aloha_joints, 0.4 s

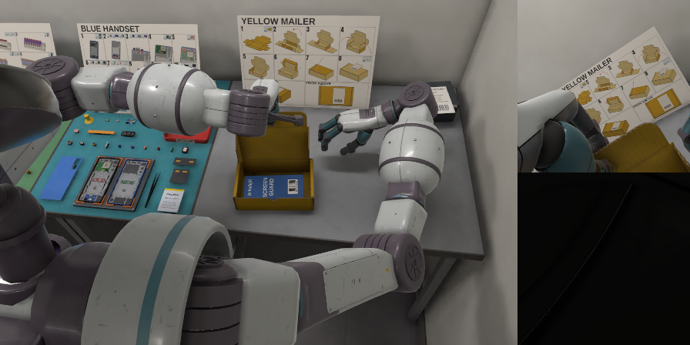R joints 54 36 -9 65 99 -104 -89, 695 -372 74, -3 44 -90, -6 89 44, 39, tips 21 28 153, 30 88 155, 6 88 154. L joints 101 8 -91 109 29 -103 100, 646 -203 234, 25 2 -97, -96 -9 -25, 0, tips 22 -49 153, 30 -66 155, 6 -67 153. Torso joints 496. Base. Camera -84 -364 986, 58 17 -79, 16 -98 -10
[1.763, 0.142, -1.594, 1.902, 0.509, -1.795, 1.741, 0.00, 0.022, -0.049, 0.153, 0.030, -0.066, 0.155, 0.006, -0.067, 0.153, 0.938, 0.629, -0.152, 1.128, 1.733, -1.814, -1.545, 0.33, 0.021, 0.028, 0.153, 0.030, 0.088, 0.155, 0.006, 0.088, 0.154, 0.496, 0.000, 0.000, 0.000]

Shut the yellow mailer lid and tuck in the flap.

[1.765, 0.142, -1.593, 1.906, 0.510, -1.798, 1.740, 0.00, 0.026, -0.083, 0.137, 0.029, -0.042, 0.143, 0.007, -0.057, 0.148, 0.937, 0.629, -0.152, 1.128, 1.733, -1.814, -1.545, 0.33, 0.022, 0.029, 0.153, 0.030, 0.088, 0.155, 0.006, 0.088, 0.154, 0.496, 0.000, 0.000, 0.000]
